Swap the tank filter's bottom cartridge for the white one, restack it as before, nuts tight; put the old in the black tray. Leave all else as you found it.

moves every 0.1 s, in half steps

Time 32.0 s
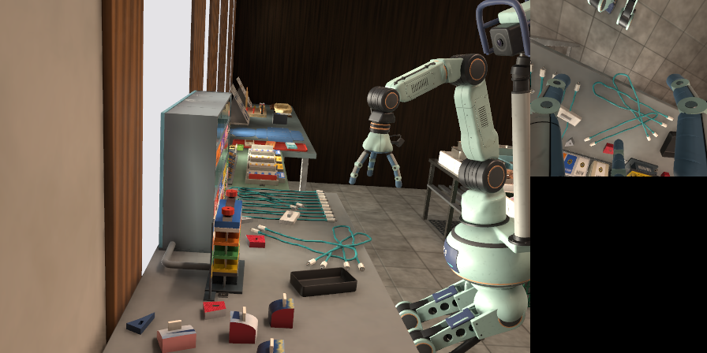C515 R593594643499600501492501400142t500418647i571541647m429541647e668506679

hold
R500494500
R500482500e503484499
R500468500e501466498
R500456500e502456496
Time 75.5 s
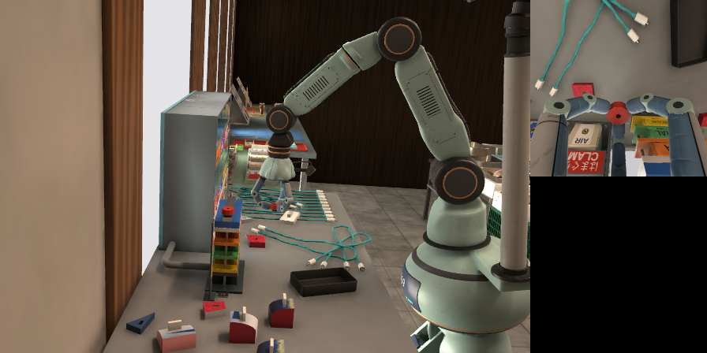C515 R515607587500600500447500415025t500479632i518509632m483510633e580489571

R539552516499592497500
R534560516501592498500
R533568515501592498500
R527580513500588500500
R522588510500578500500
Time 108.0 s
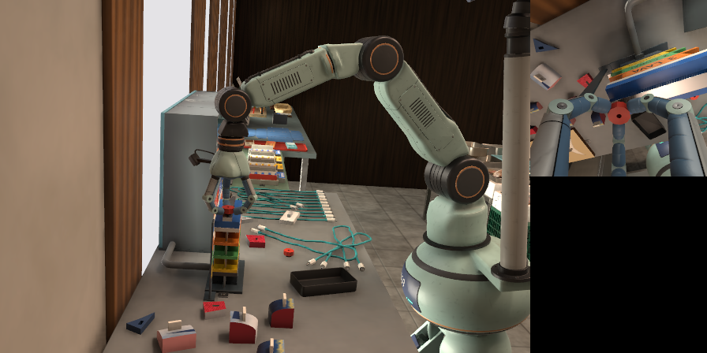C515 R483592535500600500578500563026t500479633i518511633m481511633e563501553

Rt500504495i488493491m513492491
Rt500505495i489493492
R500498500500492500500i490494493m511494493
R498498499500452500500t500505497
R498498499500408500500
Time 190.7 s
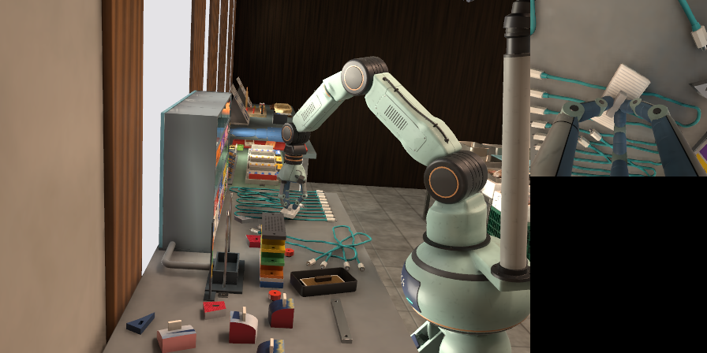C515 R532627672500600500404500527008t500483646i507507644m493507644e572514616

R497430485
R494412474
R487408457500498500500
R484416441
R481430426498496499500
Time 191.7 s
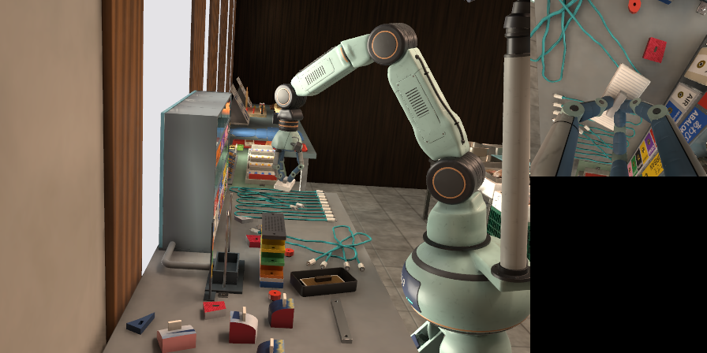C515 R522595634500600500402500521008t500483646i507507645m493507644e581491588

R474488397500492500500
R474494397500494500500
R474498397498494499500
R473498394498494499500
R474498397497492501500
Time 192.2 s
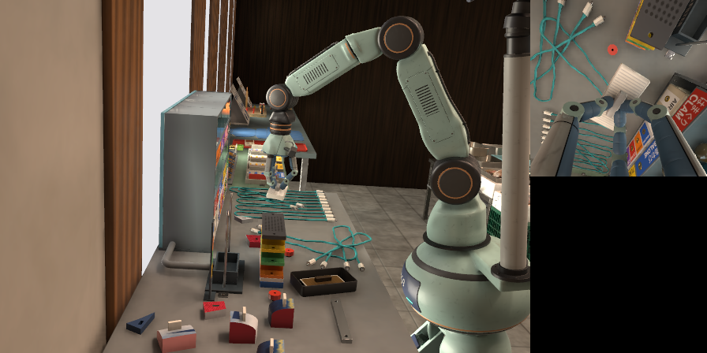C515 R514593606500600501401500515008t500483646i507507645m493507644e583488576

R474500397497492501500
R475500395498494499500
R475498395500494500500
R473498394499492502500
R474500397497494501500
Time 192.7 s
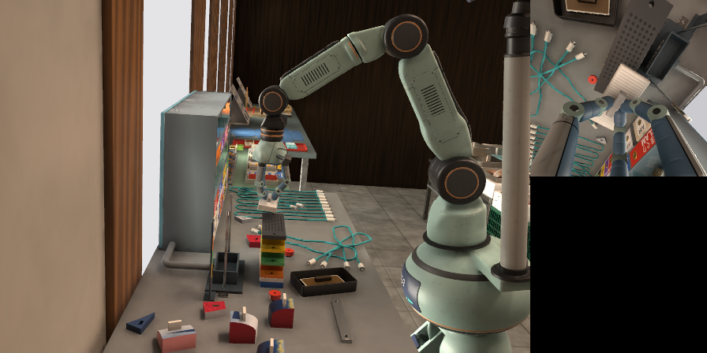C515 R507593577500600501400500508008t500483646i507507645m493507644e582487568

R471500398498494499500
R465500401498494499500
R446500414497494501500
R428504436497494501500
R416522466
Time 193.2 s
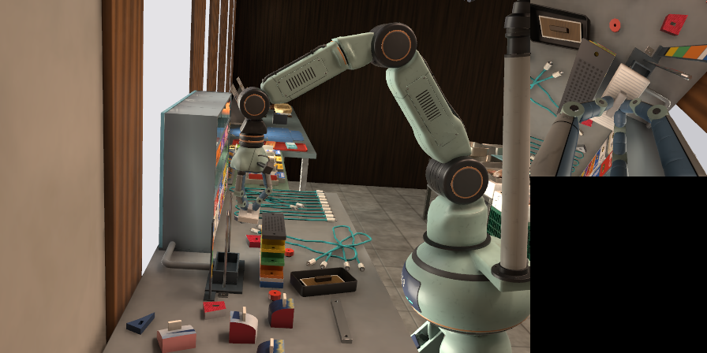C515 R492594554500600500400500503008t500483646i507507645m493507644e572493561

R418546487500496500500
R447576501
R476596503499498502500
R494592503
R499580502
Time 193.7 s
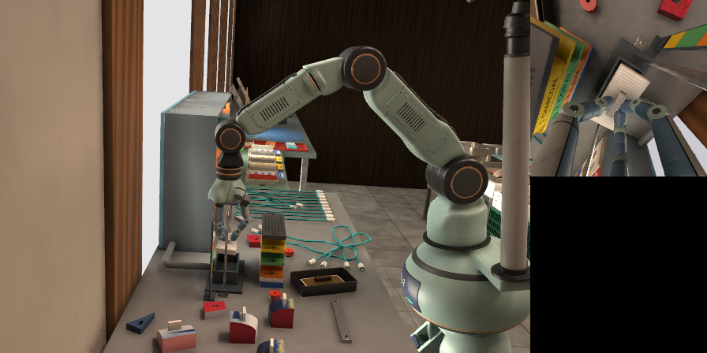C515 R482616554501600500400501501008t500483646i507507645m493507644e556507559

R501554503
R502528501
R502512501
R500506500i495493496
R500502500
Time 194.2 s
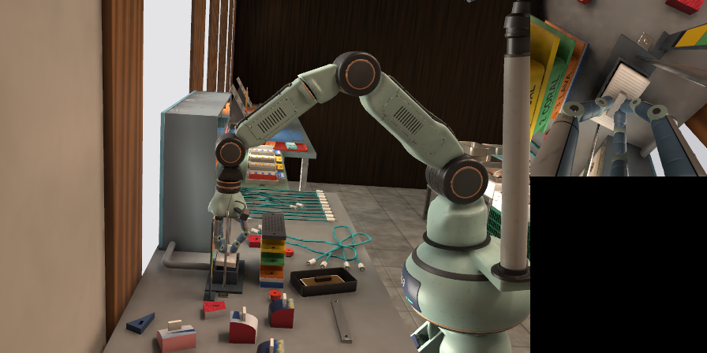C515 R482622554500600500400500501008t500483646i507507645m493507644e554510559

hold
hold
R497506501500500496500
R497512501500498491500
R497514501499498493500
R498514499
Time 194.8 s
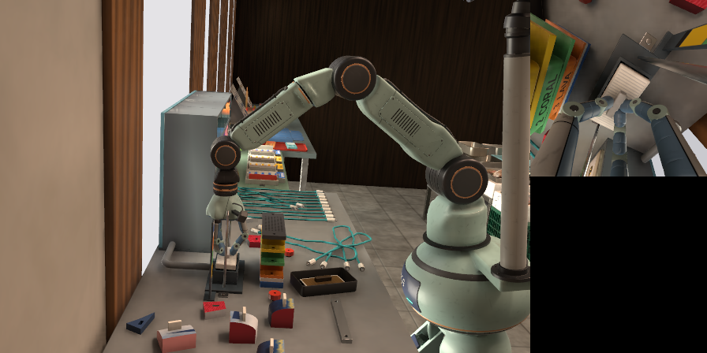C515 R482624554505600500400505500008t500483646i507507645m493507644e551513559

R500516500
R500518500
R500522500
R500524500
R500520500
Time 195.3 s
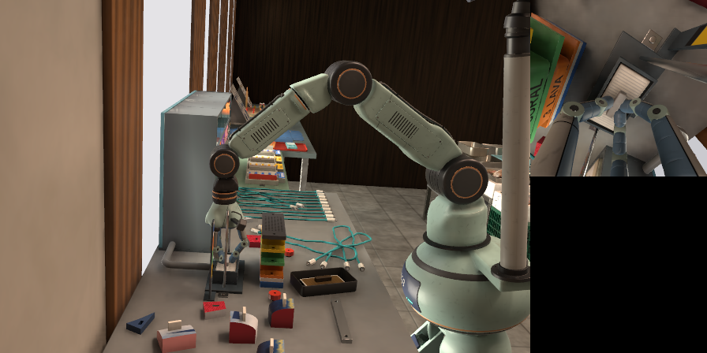C515 R482630554505600500400505500008t500483646i507507645m493507644e549516559

R500514500
R500508500
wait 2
Rt500507497i496494497m503496498
Rt500502499i499498499m501498499
Rt500499500i501501500m499501500
Rt500497500i503502500m497502500
Rt500496500i504502500m496502500
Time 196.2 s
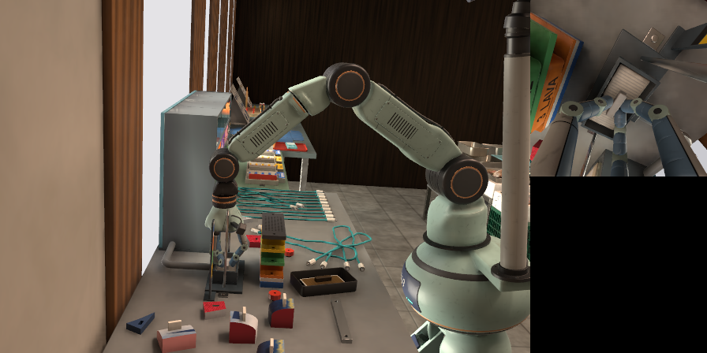C515 R482631554505600500400505500011t500482647i508508645m492508644e548517559

hold
hold
hold
R500500500t500497501i502501501m498502501
R500492500501500503500m498502501
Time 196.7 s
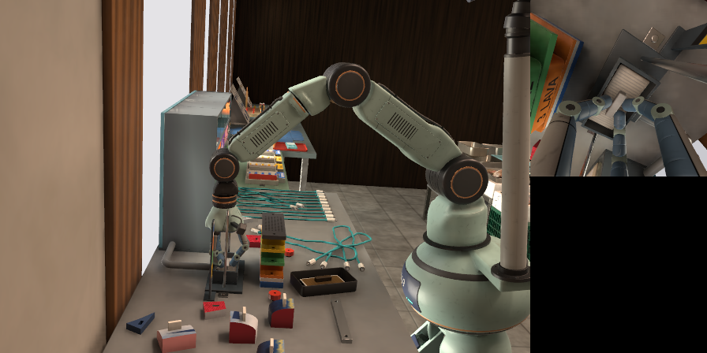C515 R482631554505600500400505500016t500480646i511509645m489508644e548517559

R500484500500500504500m498502501
R500478500499500506500t500497500i500501500
R502472501501502507500t500495500i508504501m493503501
R502458501t500484500i520510501m482509502
R498440499t500473500i530515501m471514502
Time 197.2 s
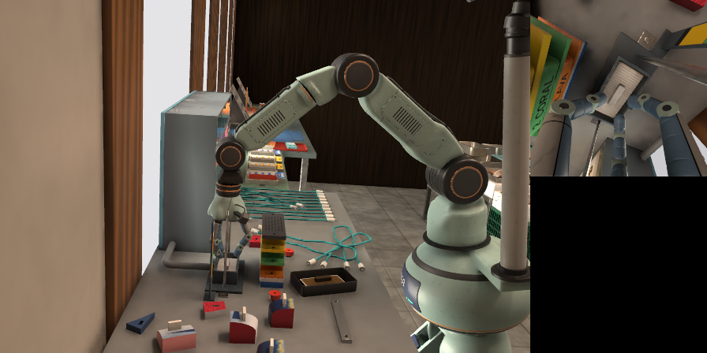C515 R482622554500600500400500501041t500468647i523515646m478514646e553511559

R498420499t500470500i532516501m469517502
R500406500m477512500
R500398500
R503400499
R510400499
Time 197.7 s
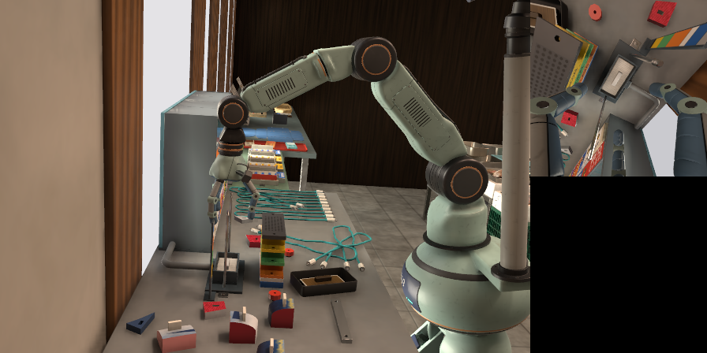C515 R483596554499600500400499501099t500442647i550528647m450529647e562502560

R523410499
R552448501
R580492503
R589522516
R582536529
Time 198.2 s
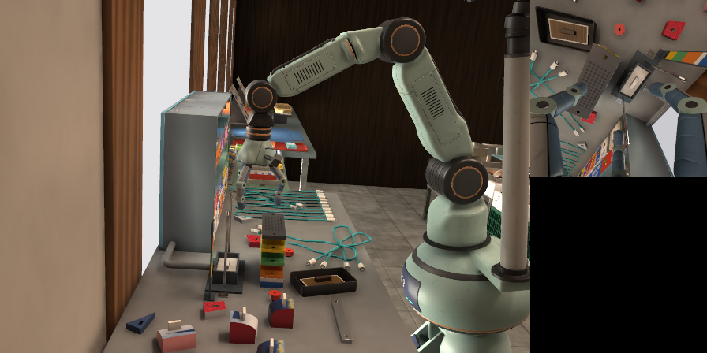C515 R501590556499600500400499501099t500442647i550529647m450529647e577490561

R562540536
R540538535
R521530525
R508520511
R501512503
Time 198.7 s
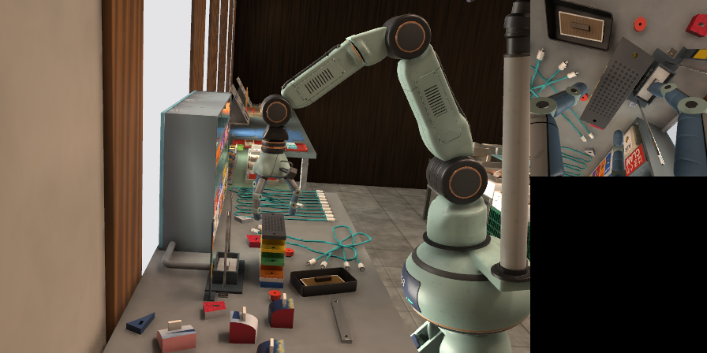C515 R508598562500600500400500501099t500442647i550529647m450529647e581488563

R500506500
hold
hold
R500518500
R502536501t500504500i497499500m503498500
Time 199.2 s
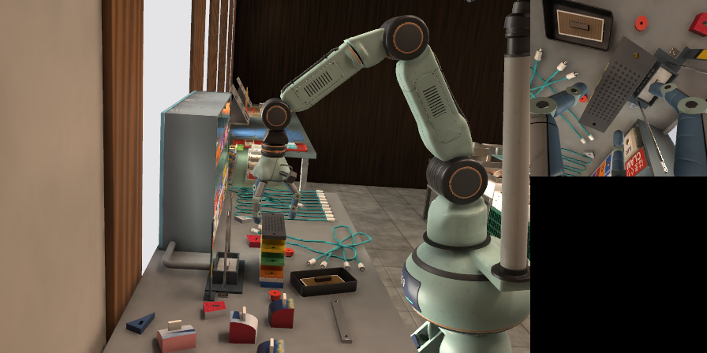C515 R509601562500600500400500501099t500442647i550528647m450529647e580488563

R499538502t500505500i496498500m505497500
R500530500t500503500i497499500m503498500
R500516500t500502500i497498500m504498500
R500504500t500500499i500500499m499500500
R500500500t500501500i496497500m504498500
Rt500502500m504498500
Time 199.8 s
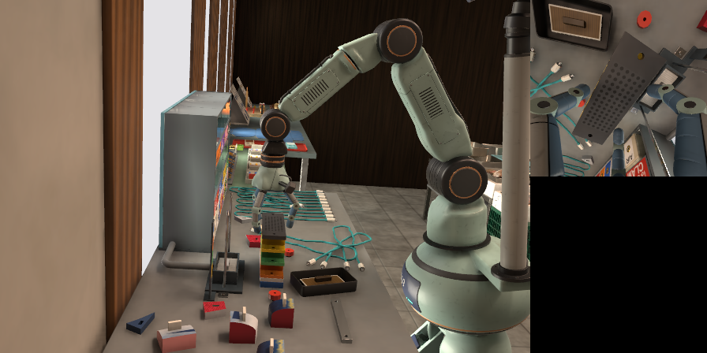C515 R509606562500600500400500501090t500446646i546526646m454526647e577490563

Rt500511500i489494500m511494500
Rt500512500
Rt500510500i496498500m504497500
Rt500501500m500499500
Rt500504499i495495499m505495499
Ri494494499m506494499
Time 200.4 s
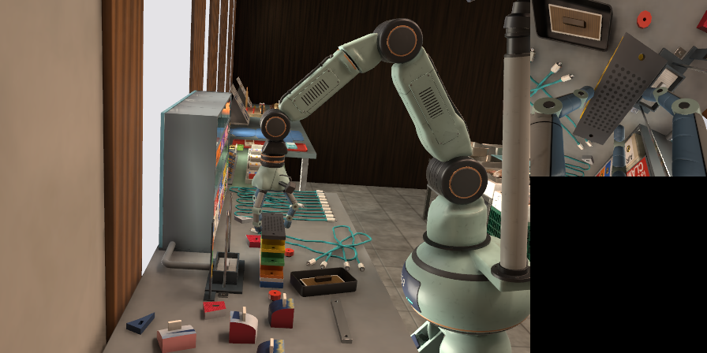C515 R509606562500600500400500501075t500452647i538523647m462523647e577490563

R500496500t500506499m506495499
R500490500t500506499i497496499
R500482500m503496499
R500476500
R500484500
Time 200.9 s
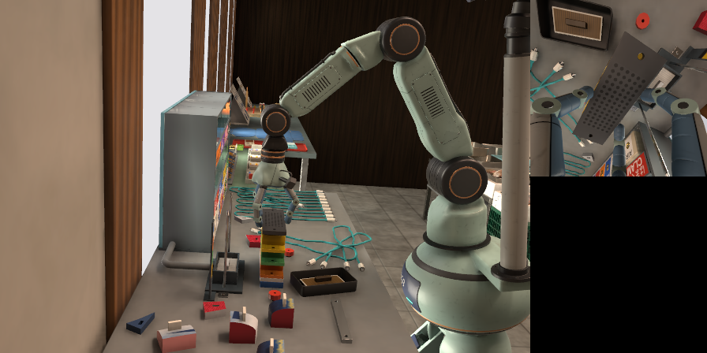C515 R508603562500600500400500501072t500452647i536522646m464522646e579489563

R500494500
hold
hold
R498480499i498495500m502495500
R488456496
R465438490497500496500
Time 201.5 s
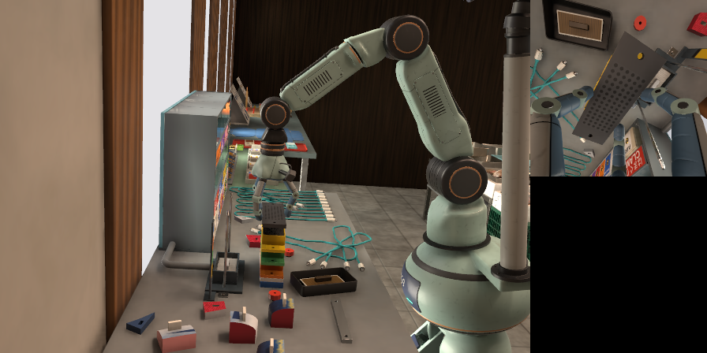C515 R507597562500600500400500501073t500452647i537522647m464522647e580488563

R442430482497500494500
R419436477497500494500
R408452473497500494500
R411474472496500495500
R422494476496498498500i499496499m501495499
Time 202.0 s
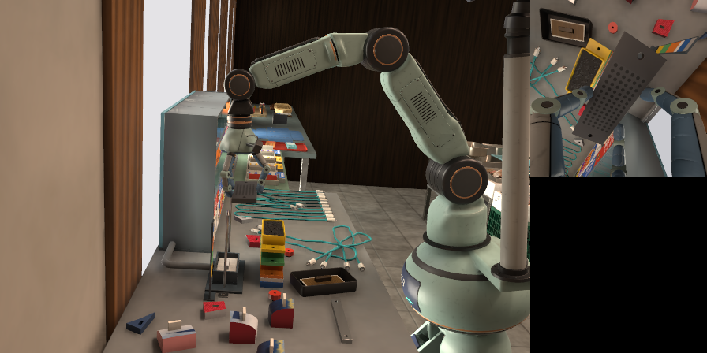C515 R487583556506600497400506501073t500452647i536522647m464522647e567497562

R450510484498500499500
R479518493
R494514499
hold
hold
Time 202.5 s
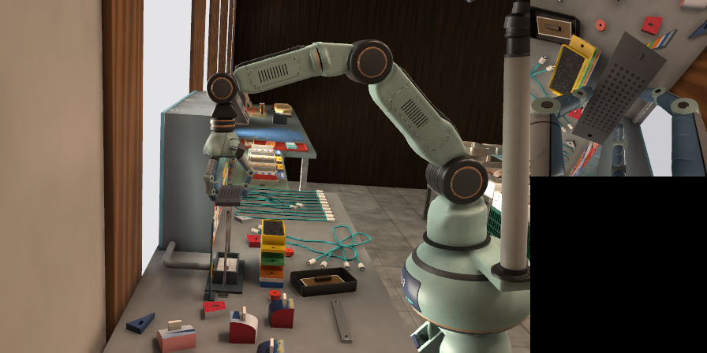C515 R480585554506600496400506501073t500451647i537522646m463521646e560503561

hold
R502506501
R502510501497498501500
R502512501
R500512500500500500500
R500512500
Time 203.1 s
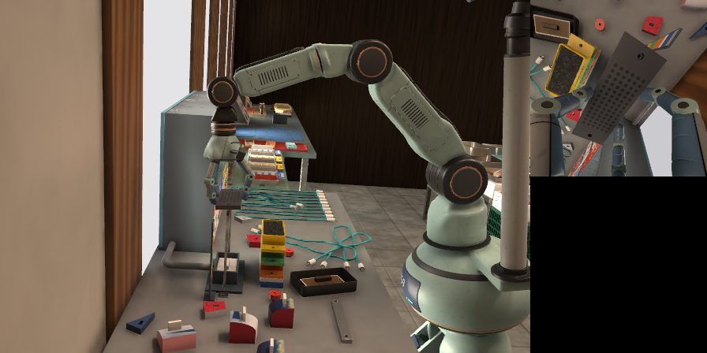C515 R480588554506600495400506501073t500451647i537522646m463521646e560503561

R500510500
R499508502
hold
hold
hold
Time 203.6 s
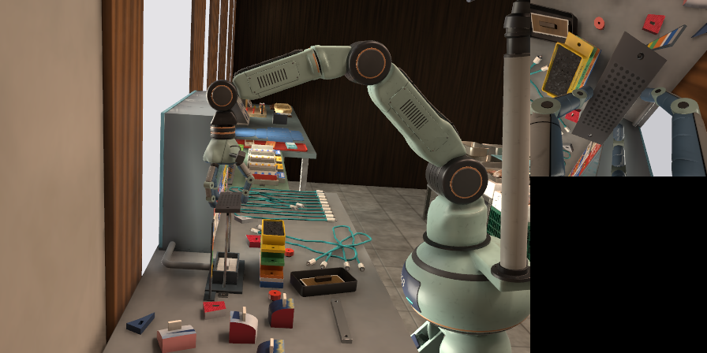C515 R480590554506600495400506501073t500451647i537522646m463521646e559504561

R500510500
R500522500502500501500
R501538498504500505500
R504554497506500510500
R504570497507500508500
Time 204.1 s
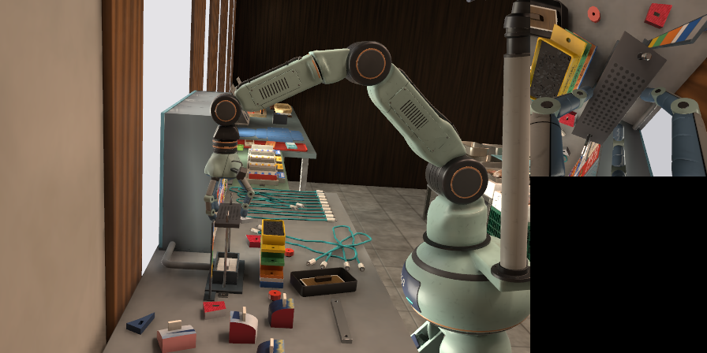C515 R480600554501600499400501501073t500451646i537522646m463521646e559504560

R503580499504500505500
R500586500
R502588501
R502580501
R503570499
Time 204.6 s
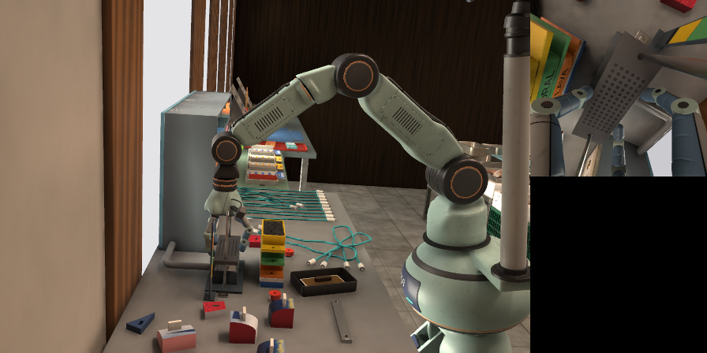C515 R480623554500600500400500501073t500452646i537522646m463521646e553511559

R500548500
R500528500
R500510500
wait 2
Rt500505500i500497500m501497500
Rt500502500i500499500m500499500
R500502500t500499500i501501500m499501500
Rt500497500i503502500m497502500
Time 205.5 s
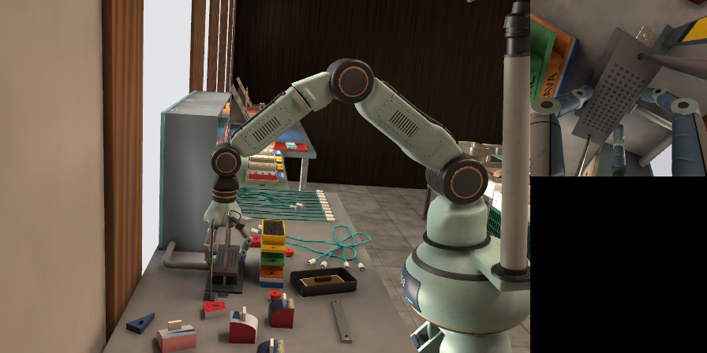C515 R480628554500600500400500501074t500451647i537522646m463522646e550515559

Rt500495500i505502500m495502500
Rt500492500i511505500m489505500
Rt500497500i508504500m492504500
hold
R500498500t500498500i505503500m495503500
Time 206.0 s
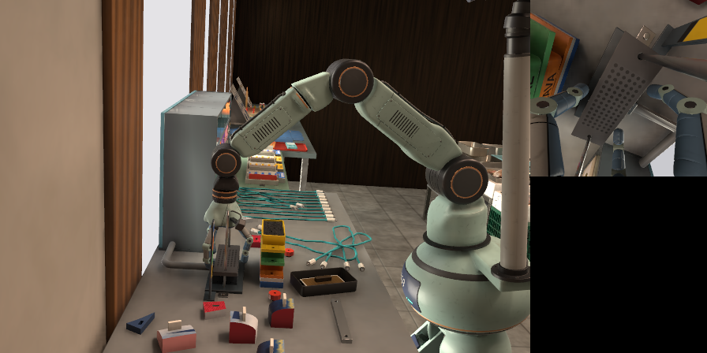C515 R480628554500600500400500501092t500445647i546527646m454527646e550515559

R503490499
R503476499
R503450499
R500424500
R500408500
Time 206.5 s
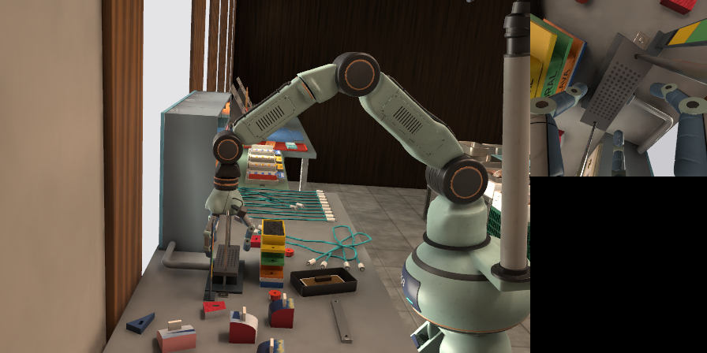C515 R481618554500600500400500501099t500442647i550529646m450529646e554510559

R500400500
R500398500
R503398499
R521404500
R543422500
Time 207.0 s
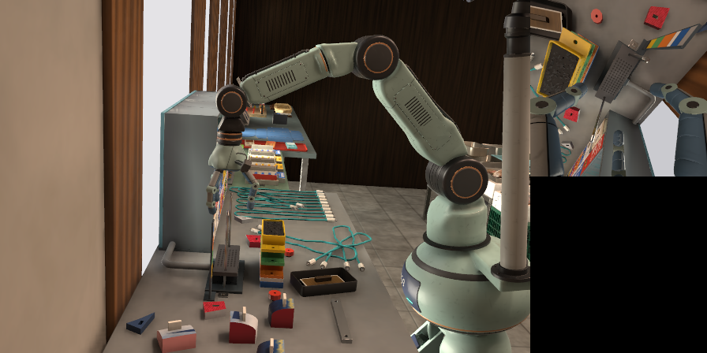C515 R483590554500600500400500501099t500442647i550529646m450529646e564499560

R570466501
R587510506
R590532523
R579542538
R554548538
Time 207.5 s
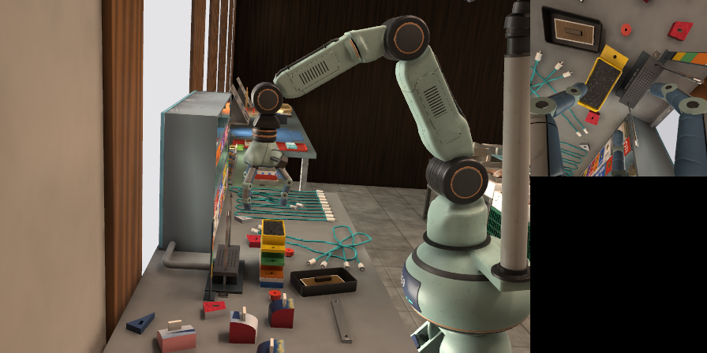C515 R504591558500600500400500501099t500442647i550529646m450529646e580488562

R532552529
R514542517
R503526506
R502512501
R500506500
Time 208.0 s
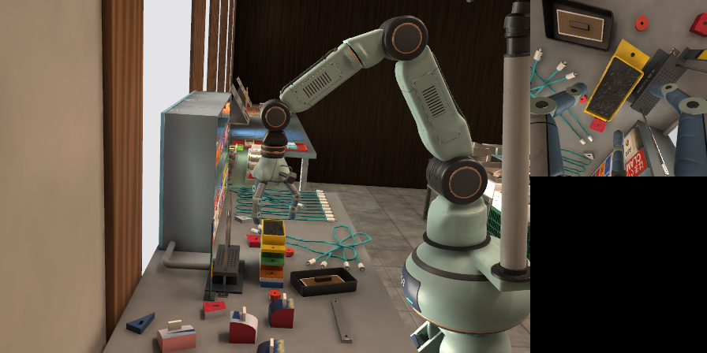C515 R509601562500600500400500501099t500442647i550529646m450529646e579489564

hold
hold
hold
R500514500
R500532500502502501500t500502500i499499500m501500500
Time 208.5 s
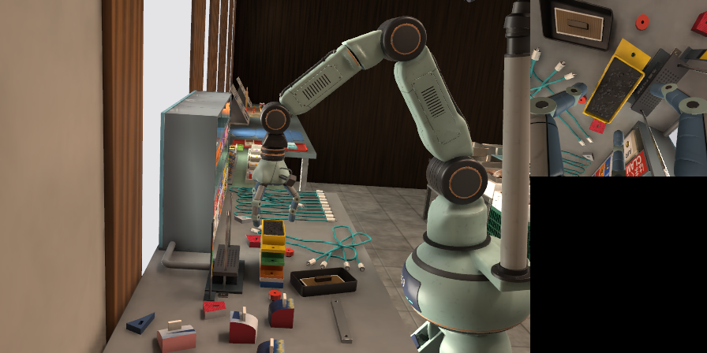C515 R508603562500600500400500501099t500442647i550529646m450529646e579489563

R500544500t500506500i494496500m506497500
R500546500t500504500i497498500m503498500
R500536500t500504500i496497500m504497500
R502524501t500499500i501500500m499500500
R502514501t500501500i496498500m504498500
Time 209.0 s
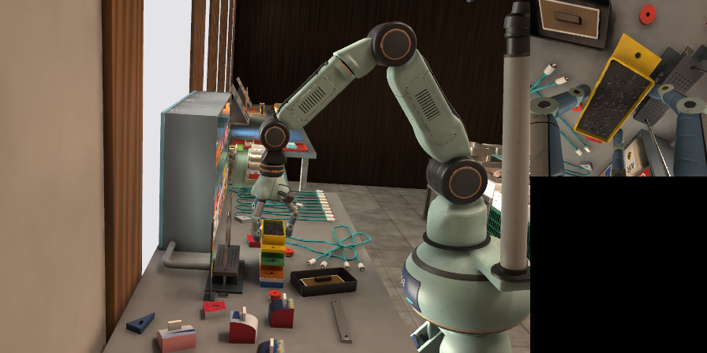C515 R509613563500600500400500501090t500447647i546526646m454526646e573492563

Rt500499500i501501500m499501500
hold
Rt500506500i495497500m505497500
Rt500512500i489494500m511494500
Rt500512500
Rt500501500i498499500m502499500
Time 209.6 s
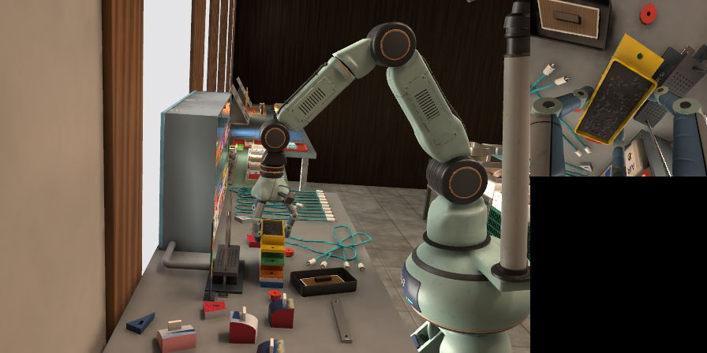C515 R509613563500600500400500501076t500453647i539524647m461524647e573493563

Rt500502499i498497499m502497499
Rt500506499i494494499m506494499
Rt500510498i491493498m508493498
R500496500i492493499
R500490500t500513498i492492498m508492498
R500480500
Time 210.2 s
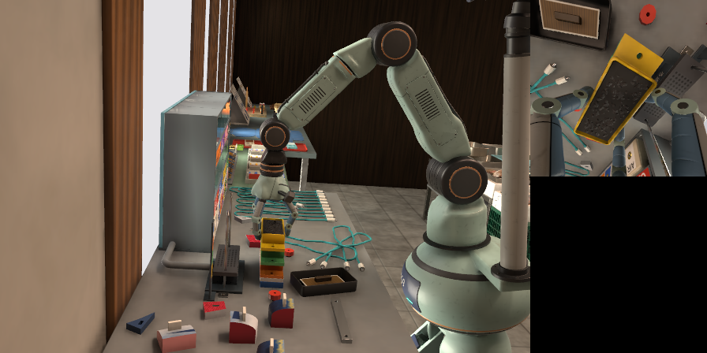C515 R508612563500600500400500501071t500453646i535522646m464522646e574492563

R500474500t500512499m507492499
R500482500i494491499
hold
Ri495491499m505491499
hold
R500494500
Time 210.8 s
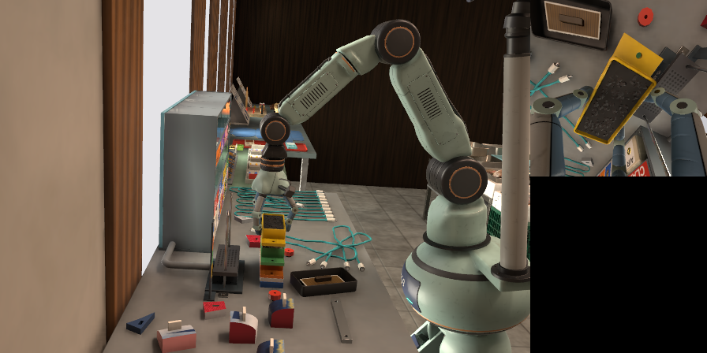C515 R508609563500600500400500501071t500452647i535521646m464521646e575491563

R498478499
R492460498498500499500
R477438492i496491498m504491498
R461422488497500496500
R443420483497500494500
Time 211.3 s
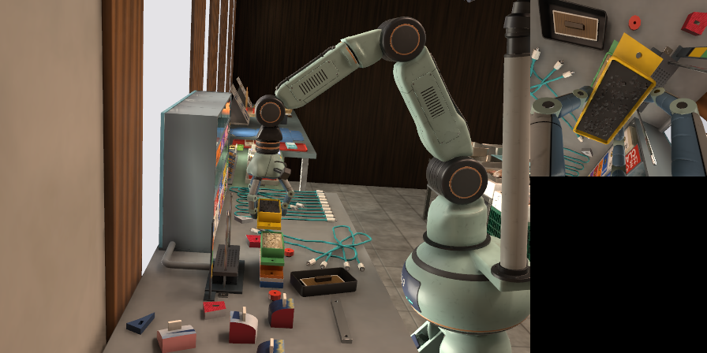C515 R504596561501600499400501501071t500452647i535521646m464521646e578490563

R431426481497498494500
R423432479496498495500
R422442476496500495500
R430472478497500496500
R443504483t500513498i497491499m503491499
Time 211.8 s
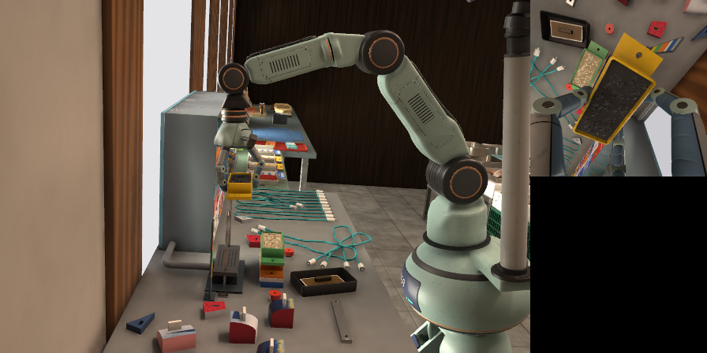C515 R484580555506600496400506501071t500452647i535521646m464521646e565499562

R466518491
R488518498
R498512499
hold
hold
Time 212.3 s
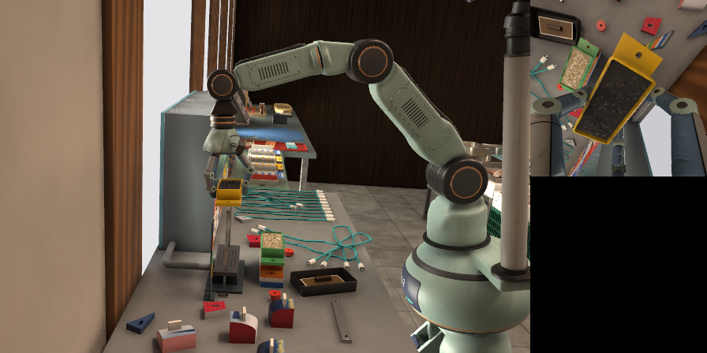C515 R480584554506600496400506501071t500452647i536521646m464521646e560503561

R502500501
hold
hold
R497504501
R497508501
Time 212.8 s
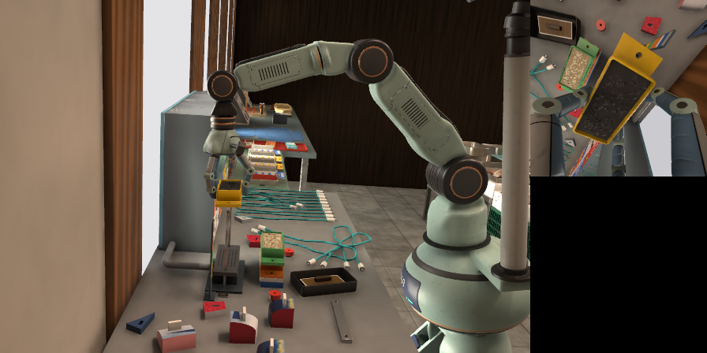C515 R480584554506600496400506501071t500452647i536521646m464521646e560503561

R500510500
R500512500
R500512500
R500510500
R500506500
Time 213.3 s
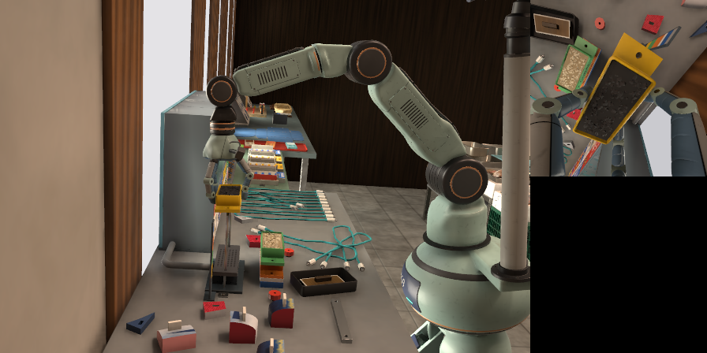C515 R480587554506600496400506501071t500452647i535521646m464520646e560504561

R499504502
hold
hold
hold
R500508500
R500520500
